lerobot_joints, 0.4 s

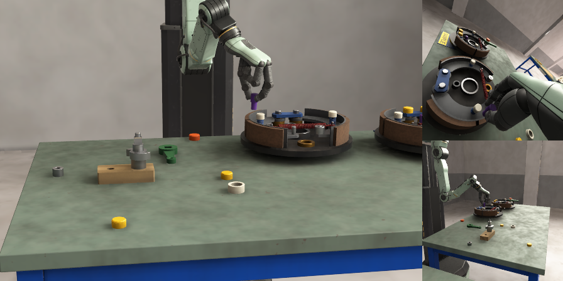R joints -15 0 128 27 -100 -39, 434 204 989, 1 -1 -100, 42 91 0, 11, tips 20 41 148, 31 70 150, 7 72 150, -14 52 68. Torso joints 734. Base. Camera 2291 193 1349, -96 -6 -26, -6 100 0
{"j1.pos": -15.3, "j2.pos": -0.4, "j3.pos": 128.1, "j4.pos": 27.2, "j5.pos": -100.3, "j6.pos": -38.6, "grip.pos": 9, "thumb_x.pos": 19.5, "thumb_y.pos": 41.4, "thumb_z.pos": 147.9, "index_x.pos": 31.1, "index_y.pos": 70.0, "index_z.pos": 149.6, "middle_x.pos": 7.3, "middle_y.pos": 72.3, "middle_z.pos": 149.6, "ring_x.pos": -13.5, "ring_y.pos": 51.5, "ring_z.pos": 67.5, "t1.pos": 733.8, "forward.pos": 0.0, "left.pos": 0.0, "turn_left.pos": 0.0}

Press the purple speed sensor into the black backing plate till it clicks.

{"j1.pos": -31.9, "j2.pos": -2.0, "j3.pos": 127.8, "j4.pos": 26.3, "j5.pos": -97.8, "j6.pos": -37.1, "grip.pos": 0, "thumb_x.pos": 22.8, "thumb_y.pos": 71.6, "thumb_z.pos": 135.3, "index_x.pos": 28.1, "index_y.pos": 55.1, "index_z.pos": 143.6, "middle_x.pos": 6.9, "middle_y.pos": 57.3, "middle_z.pos": 142.6, "ring_x.pos": -13.5, "ring_y.pos": 50.7, "ring_z.pos": 68.1, "t1.pos": 733.8, "forward.pos": 0.0, "left.pos": 0.0, "turn_left.pos": 0.0}
